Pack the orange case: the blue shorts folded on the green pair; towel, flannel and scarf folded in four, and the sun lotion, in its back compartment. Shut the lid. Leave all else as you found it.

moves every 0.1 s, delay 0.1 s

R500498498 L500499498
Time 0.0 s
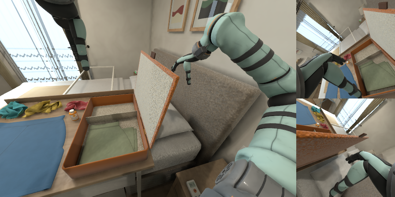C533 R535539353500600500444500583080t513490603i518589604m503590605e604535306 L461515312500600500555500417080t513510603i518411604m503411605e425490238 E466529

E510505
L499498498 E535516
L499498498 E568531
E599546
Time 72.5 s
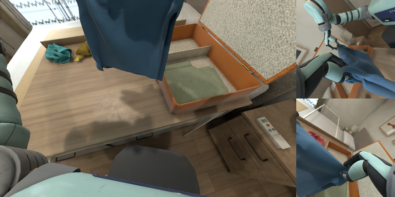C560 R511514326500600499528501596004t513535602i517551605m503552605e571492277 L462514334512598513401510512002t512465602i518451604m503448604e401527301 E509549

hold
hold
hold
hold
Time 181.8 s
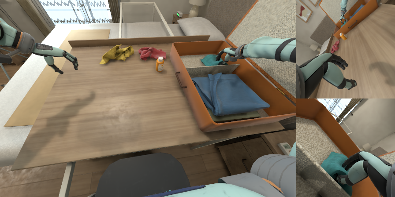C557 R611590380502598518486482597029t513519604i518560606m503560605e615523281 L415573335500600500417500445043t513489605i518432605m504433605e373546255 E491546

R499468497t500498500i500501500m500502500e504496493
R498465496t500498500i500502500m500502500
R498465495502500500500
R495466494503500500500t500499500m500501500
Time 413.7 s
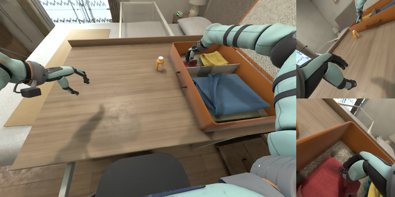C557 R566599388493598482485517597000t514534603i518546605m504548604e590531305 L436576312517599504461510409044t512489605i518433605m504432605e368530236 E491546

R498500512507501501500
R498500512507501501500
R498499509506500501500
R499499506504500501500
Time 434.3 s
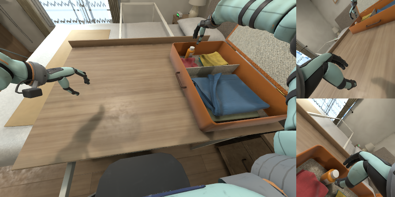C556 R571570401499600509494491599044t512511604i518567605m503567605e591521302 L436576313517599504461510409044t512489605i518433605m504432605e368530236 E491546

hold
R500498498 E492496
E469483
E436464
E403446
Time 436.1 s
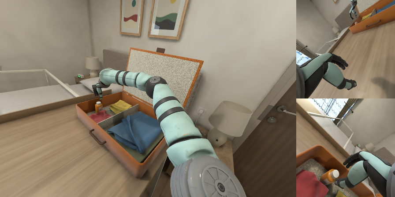C526 R429581396493600506425491566044t512511604i518567605m503567605e513532341 L397587238509599514538510408044t512489605i518433605m504432605e405541137 E446520

R528498493498503500500t500505500i500497500m500499500
R534498492498504500500t500502500i500498500m500498500
R537498492497505499500t500503500i500498500
R537499492497505499500t501507499i500495499m500497499e531492499
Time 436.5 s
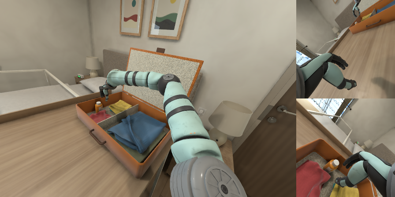C526 R444581393494600503429493571038t513514604i518565605m503565605e529527343 L397587238509599515538510408044t512489605i518433605m504432605e404541136 E446520

R537499492497504499500t500501500i500499500m500499500e530493498
R537498492497504499500t500504500i500497500m500498500
R537499493498505499500t500499501i500500501
R537500495498505500500t500502500i500499500m500499500
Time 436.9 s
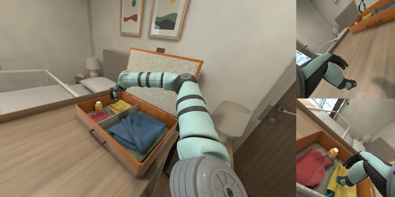C526 R458581390494600500434496575032t513518604i518562605m503564605e541525342 L397587239509599515538510408044t512489605i518433605m504432605e404541137 E446520

R537501495498505500500t500507499i500495499m500497500
R537503495498505500500t500501500i500498500m500498500
R536505496498505500500t500502500i500499500m500499500
R536506495498505500500t500498500m500498500
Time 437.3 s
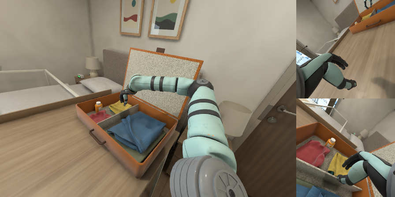C526 R476583388494600498441498580027t513521604i518559605m503561605e559529339 L397587239509599515538510408044t512489605i518433605m504432605e404541137 E446520

R536507494498505500500
R534509494498505499500t500499500
R531515494499504499500t500503500i500499500m500501500
R527521493t500500501m500499500
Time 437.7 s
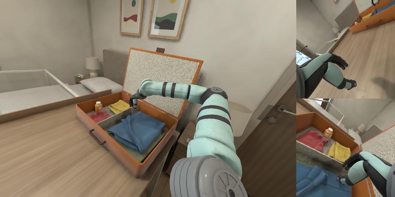C526 R489587386494600497446499584026t513520604i518559605m503559605e569533336 L397587239509599514538510408044t512489605i518433605m504432605e404541137 E446520

R520526493t500503500i500498500
R512529494t500498500i500500501
R505524494i500501500
R499516494
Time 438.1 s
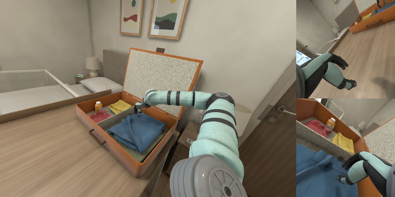C526 R496601384494600497447500585025t513520604i518558606m503559605e575536333 L397587239509599514538510408044t512489605i518433605m504432605e404541137 E446520

R498507495
hold
R501498499
hold
hold
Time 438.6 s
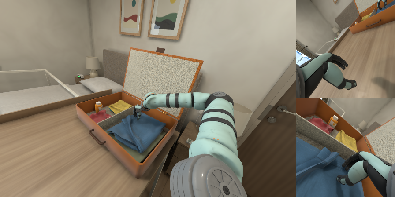C526 R496603383494600497447500585027t513519604i518559605m503559605e575536334 L397587239509599514538510408044t512489605i518433605m504432605e404541137 E446520

hold
R499498500
hold
hold
hold
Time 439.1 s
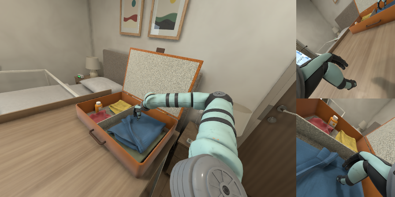C526 R495603383494600496447500585027t513519604i518559605m503559605e574536334 L397587239509599514538510408044t512489605i518433605m504432605e404541137 E446520

R498496497
R494494494
R491493491
R489494489
R488497488
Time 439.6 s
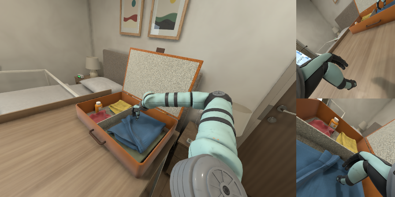C526 R493601381494600497447500585027t513519604i518559605m503559605e573536334 L397587239509599514538510408044t512489605i518433605m504432605e404541137 E446520

R487498488
R488499488
R488501487
R489503487
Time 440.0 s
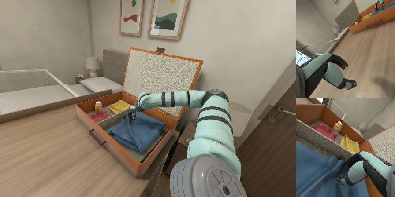C526 R487601376494600497447500585027t513519604i518559605m503559605e569534336 L397587239509599514538510408044t512489605i518433605m504432605e404541137 E446520

R489504488
R489503488
R490500487m500501500
R491496487
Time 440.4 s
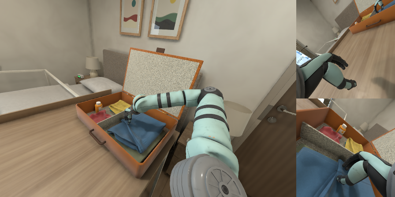C526 R481603370494600497447500585027t513519604i518559605m503559605e565533338 L397587239509599514538510408044t512489605i518433605m504432605e404541137 E446520

R493492488t500499500i500501500
R496487492m500501500
R499483495
R501481497
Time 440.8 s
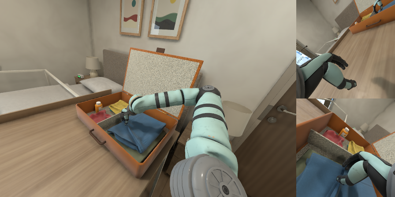C526 R479600367494600497447500585028t513519604i518560605m503560605e565533338 L397587239509599514538510408044t512489605i518433605m504432605e404541137 E446520

R502481498t500499500i500501500m500501500
R503482498
R502482498
R502485498
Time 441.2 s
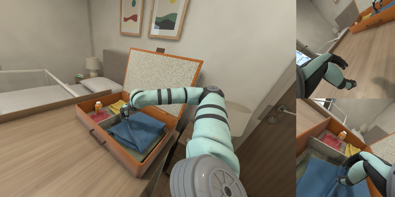C526 R479593366494600497447500585030t513518604i518561605m503561605e567532337 L397587239509599514538510408044t512489605i518433605m504432605e404541137 E446520

R501489498
R501494499
hold
hold
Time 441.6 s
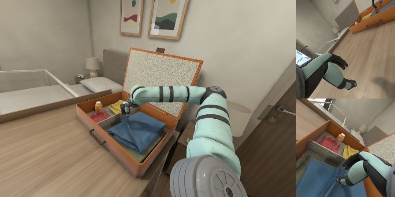C526 R479588366494600497447500585030t513518604i518561605m503561605e568532336 L397587239509599514538510408044t512489605i518433605m504432605e404541137 E446520

hold
E492508
E468529
E436558
E409582
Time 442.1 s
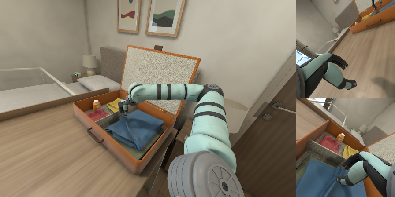C528 R474588365494600496443500582030t513518604i518561605m503561605e564532339 L397586235508599515541510409044t512489605i518433605m504432605e408540133 E443522

E399592
E410582
R501498499 E439556
hold
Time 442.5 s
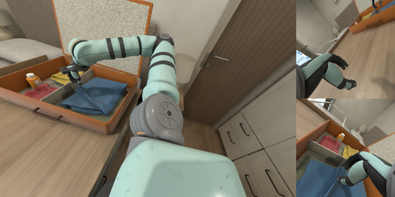C544 R421582347496600494416500554030t513518604i518561605m503561605e513525358 L400580197502599517573510433044t512489605i518433605m504432605e450534108 E421543

hold
hold
hold
hold
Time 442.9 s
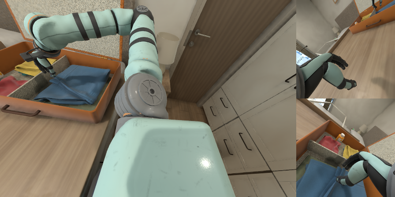C548 R408580339497600494410500544030t513518604i518561605m503561605e498524360 L404579187500599517580510442044t512489605i518433605m504432605e464533104 E414549

hold
R501486503497503502500t500498500i500502500m500502500
R501474507495506504500t500497500i500503500m500503500
R502470509495507505500t500497500
R502470508494507505500t500497500i500502500m500502500
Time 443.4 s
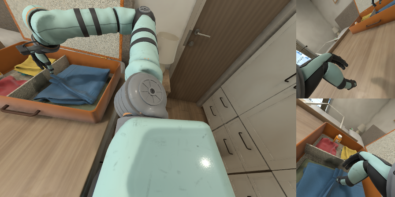C548 R407573340493599489413499549034t512516604i518563605m503563605e502525361 L404579187500599517580510442044t512489605i518433605m504432605e464533104 E414549

R501471508494507505500t500497500i500502500m500502500
R500473508495507505500
R501483505
R501493501
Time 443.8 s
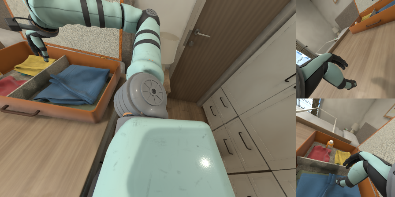C548 R407562344484597483418497558039t512513604i518565605m503565605e505525361 L404579187500599517580510442044t512489605i518433605m504432605e464533104 E414549

hold
hold
hold
B494500500
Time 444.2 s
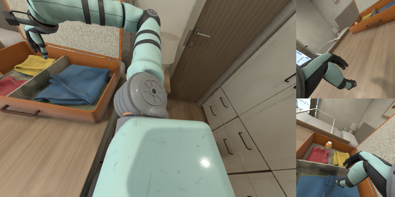C548 R407561344484597483418497558039t512513604i518565605m503565605e505525361 L404579187500599517580510442044t512489605i518433605m504432605e464533104 E414549

B483499500
B471499500
B460499500
B451498500
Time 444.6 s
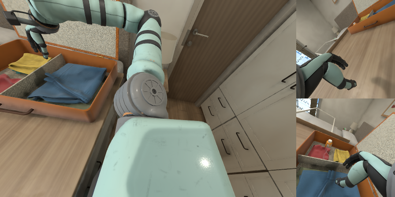C548 R408562344484597483418497558039t512513604i518565605m503565605e508525361 L406579187500599517580510441044t512489605i518433605m504432605e466532104 E414549

B444498500
B439498500
B436498500
B436498500
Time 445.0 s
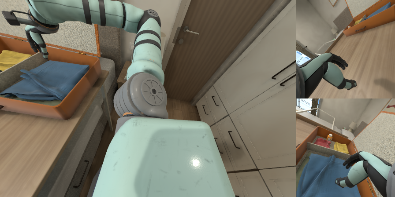C548 R407561344484597483418497558039t512513604i518565605m503565605e502525361 L405579187500599517580510442044t512489605i518433605m504432605e461533104 E414549

B439498500
B443498500
B450498500
B458498500
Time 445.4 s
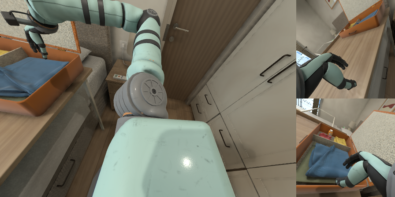C548 R407561344484597483418497558039t512513604i518565605m503565605e501525361 L404579187500599517580510442044t512489605i518433605m504432605e460533105 E414549

B469499500
B481499500
B492500500
hold
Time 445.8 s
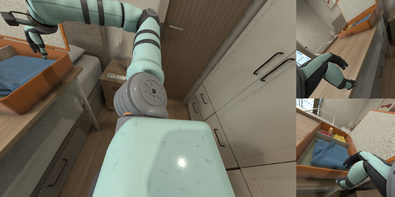C548 R406561344484597483418496558039t512513604i518565605m503565605e502525361 L403578187500599517580510442044t512489605i518433605m504432605e461533105 E414549

hold
hold
hold
hold
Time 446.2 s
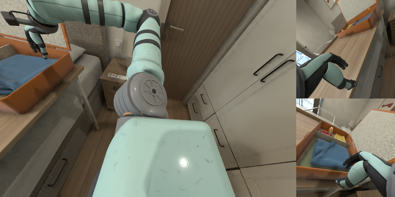C548 R407562344484597483418497558039t512513604i518565605m503565605e505525361 L404579187500599517581510442044t512489605i518433605m504432605e464533105 E414549

hold
hold
hold
E508493
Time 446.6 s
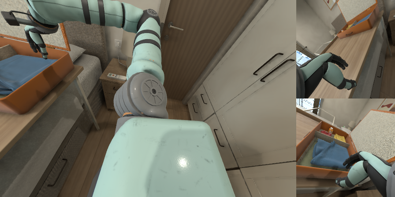C548 R407561344484597483418497558039t512513604i518565605m503565605e505525361 L404579187500599517581510442044t512489605i518433605m504432605e464533104 E414549

E531475
E564450
E595426
E613411
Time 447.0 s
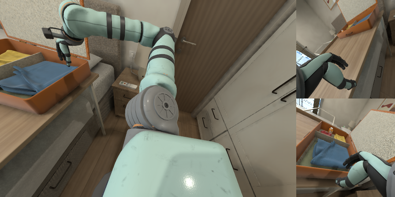C543 R428563356481597486429497570039t512513604i518565605m503565605e527527357 L399581202503599517570510429044t512489605i518433605m504432605e444535110 E424541

E613411
E595425
E562451
hold
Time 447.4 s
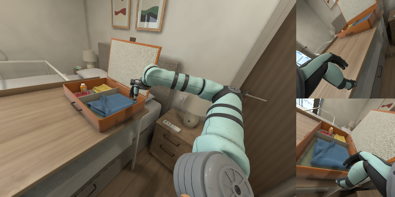C527 R493569371477597495468497595039t512513604i518565605m503565605e582533327 L398587247510599514530510405044t512489605i518433605m504432605e397541144 E450520

hold
hold
hold
hold
hold
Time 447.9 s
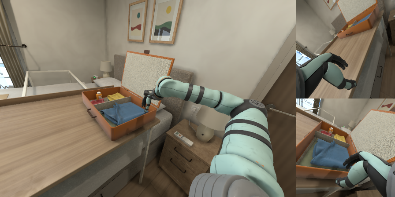C525 R503570371477597497475497597039t512513604i518565605m503565605e589534321 L400588253511599513524510403044t512489605i518433605m504432605e392542152 E454517

R505493501500502503500i500501500m500501500
R510487504499505506500t500498500i500502500m500502500
R514482506499508508500
R517478509499510510500t500498500i500502500m500502500
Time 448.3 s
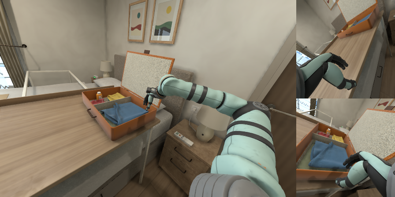C525 R507566373469595498482496598042t512512604i518567605m503567605e592535318 L400588253511599513524510403044t512489605i518433605m504432605e392542152 E454517

R519476510499511512500
R519476511499511512500t500498500i500502500m500502500
R519475511498510511500
R519475512498510511500t501498500i500502500m500502500
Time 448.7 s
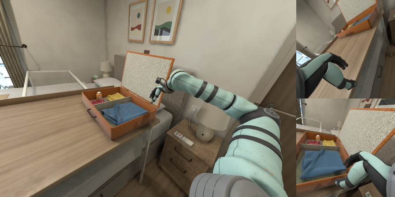C525 R513557378454589502497497600045t512510604i518568605m503568605e596538315 L400588253511599513524510403044t512489605i518433605m504432605e392542152 E454517

R519474513499511511500
R519474513499511511500t500498500i500502500m500502500
R519473513499511511500t500498500i500502500m500502500
R519473513499511511500t500498500i500502500m500502500
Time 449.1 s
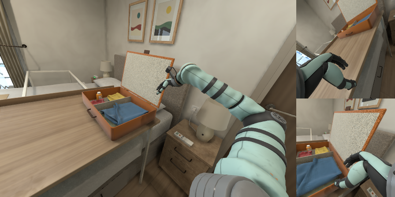C525 R521546384441580508513500599049t513509604i518570605m503570605e598539313 L400588253511599513524510403044t512489605i518433605m504432605e392542152 E454517

R519472514499510511500t500498500i500502500m500502500e499502502
R519470515499510511500t500498500i500502500m500502500e497501504
R518468515499510510500t500498500
R518466514499509510500t500498500i500502500m500502500
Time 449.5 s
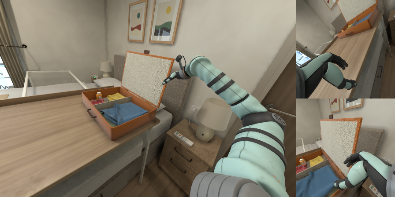C525 R529533391430569516528506596054t513506604i518573605m503573605e598539313 L400588253511599513524510403044t512489605i518433605m504432605e392542152 E454517

R517465514500509510500
R518465514500509509500t500498500i500502500m500502500
R518466515499509509500
R519468516499510510500t500498500i500502500m500502500
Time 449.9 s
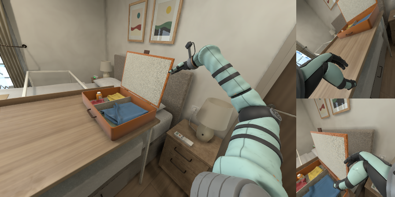C525 R537518398423559525539513591057t513505604i518575605m503575605e595536316 L400588253511599513524510403044t512489605i518433605m504432605e392542152 E454517

R521473518499510510500t500498500
R522478521499510510500
R521489525500510509500
R518499528500508508500
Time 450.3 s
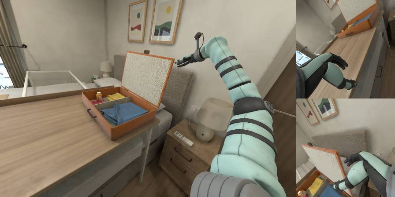C525 R546508408419548535549522584061t513503604i518576605m503576605e590531319 L400588253511599513524510403044t512489605i518433605m504432605e392542152 E454517

R513504525500506506500
R507505518
R503503508501502501500
hold
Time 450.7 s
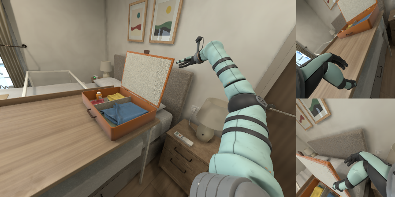C525 R551510418419542540553526581061t513503604i518576605m503576605e586529321 L400588253511599513524510403044t512489605i518433605m504432605e392542151 E454517

hold
hold
hold
R500498499
R498499500t500501500i500499500m500499500
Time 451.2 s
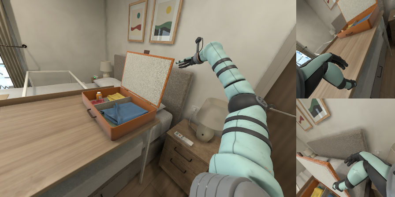C525 R551510418419542541554526580061t513503604i518576605m503576605e586529322 L400588253511599513524510403044t512489605i518433605m504432605e392542152 E454517

R494500501
R489501503i500498500
R486503505t500506500i500496500m500498500
R485504508t500502500i500497500
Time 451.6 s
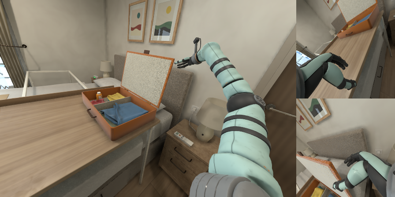C525 R547511420419542541554526580059t513504604i518575605m503575605e584529323 L400588253511599513524510403044t512489605i518433605m504432605e392542152 E454517

R485505510t500502500i500498500
R487505510t500506500i500495500m500497500
R487504510500500500500t500504500i500496500m500495500
R490503508t500504500i500495500m500495500
